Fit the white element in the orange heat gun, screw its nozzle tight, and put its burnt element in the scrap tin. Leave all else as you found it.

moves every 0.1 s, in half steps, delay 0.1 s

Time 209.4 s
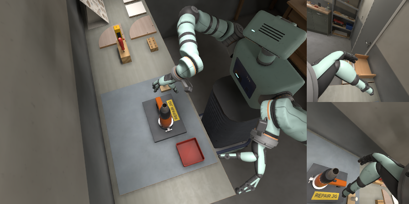C562 R499677360500600500401500513080t513490603i518589604m503590605e528637432 L543637267414545475460472587081t513510603i518411604m503411605e634639274

R502500499500504500500t500505501i500495501m500495500 L494520515495518498500t500493501i500507501m500507500
R501502497500506500500t500504501i500495501m500495500 L494530519492526496500t500489501i500512501m500512500
R499502496500508500500t500507501i500497500m500495500 L491536522492530494500t500486501i500510500m500512500
R499502496500508500500i500500499m500495500 L489538525492532494500t500488500i500506499m500512500
R501502496498508501500i500502499m500495500 L489538525492534494500t500491500i500507499m500505500
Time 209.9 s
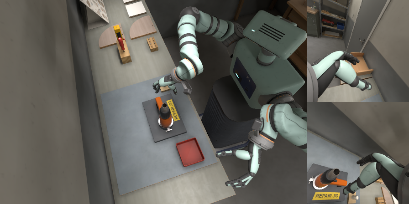C562 R498678359500600501402500518073t513496605i517580607m503583605e529637429 L540645271412547491479479595061t513497605i518424606m503423605e635648267

R501500497498508501500i500503498m500497500 L489538525492534494500i500503500m500505500
R499500498500508500500 L489540525492532494500t500497500i500504500m500504500
R499502496500508500500t500499500i500505498 L488542527492532494500t500497500i500501500m500501500
R501504496500508500500t500507501i500503499m500497500 L488542525492534494500t500487498i500508499m500503499
R501504496500508500500t500501500i500506498m500499500 L489542525492534494500t499500500i500500499m500501500
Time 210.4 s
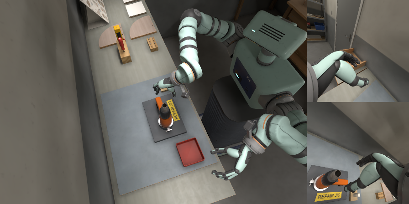C562 R498679357500600500403500526068t513498605i517580607m504580605e530637425 L536658279416552514509487599047t513489605i518430606m504430605e635661261

R501504496500508500500i500503498m500501500 L489544525492532494500t500503500i501500500
R499506498498508501500 L488546525492532494500i500498500
R499506498498506501500m500501500 L488548525492534494500
R501506496500506500500i501503498 L488548525490534495500
R501508496500508500500i501503498 L488550525490532495500e504528494
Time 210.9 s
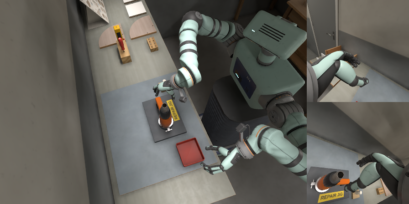C562 R497682355500600500405500533067t513500605i517579607m504580605e531637422 L533672286427558535539494592046t513489604i518431605m504431605e635673258

R499508496500508500500t500503500i500505499m500498500 L488552525492532494500e503520497
R501510496500508500500t500515501i500498501m500495500 L488552525492532494500e503516497
R501510497500508500500t500499499i500505498m500501500 L486554526492532496500e497516497
R499510498500508500500t500495499i500502498m500502500 L486554526492534494500
R499510496500508500500i500501498 L488554525492534494500
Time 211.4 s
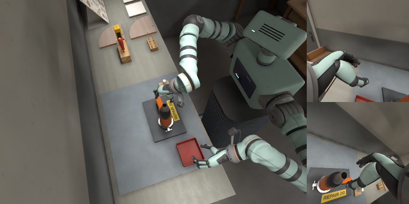C562 R497685353500600500408500540062t513505605i518581606m504578605e532639418 L529688293443565550566499575046t513490604i518431605m504431605e635677258

R499510496498508501500i500498500 L487552523492530494500
R501508497498506501500i500498500 L490538520492524496500
R502504499 L494524515495518498500
R501500502500502500500 L499512509
hold
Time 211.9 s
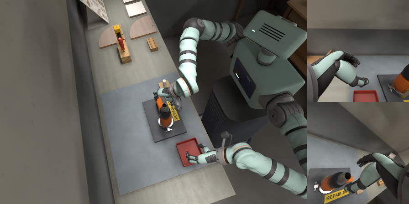C562 R496688352500600500411501545067t513499604i518579605m504579605e532640415 L526700298459571558582500558046t513490604i518431605m504431605e632677257

R503496503
hold
hold
hold
L503494503
hold
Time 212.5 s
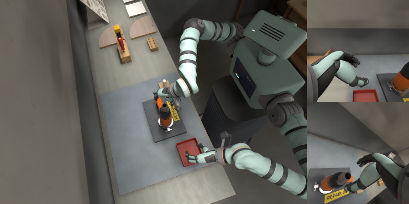C562 R496688352500600500411501545067t513499604i518579605m504579605e532640415 L526700298459571558581500558046t513490604i518431605m504431605e632677257

L505494502
hold
L503496503
hold
R501506504500504500500t500506500i500495500m500495500
R501526504501510502500
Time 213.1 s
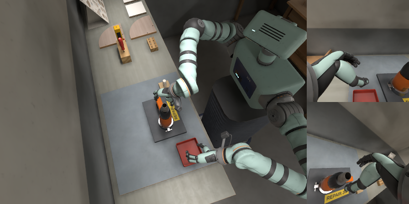C562 R496688352500600500411501546067t513499604i518579605m504579605e532640415 L527699298459571558581500558046t513490604i518431605m504431605e632676257

R503548503501514502500t500506500i500495500m500495500
R503562503500518500500t500506500i500495500m500495500
R501566504500516500500t500505500i500495500m500495500
R501562504500512500500t500505500i500495500m500495500e488538483
R501548504500508500500t500505500i500495500m500495500
